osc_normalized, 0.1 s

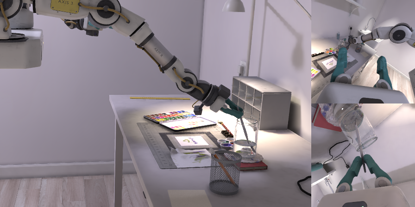R 744 -240 167, 86 -15 -50, 35 88 33, 4. L 377 87 397, 53 -85 -7, -84 -53 9, 72. Camera 188 -1420 505, 23 94 -24, 97 -23 4

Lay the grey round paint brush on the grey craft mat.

[0.000, 0.000, 0.000, 0.000, 0.000, 0.000, 1.00, 0.000, 0.000, 0.000, 0.000, 0.000, 0.000, -1.00]
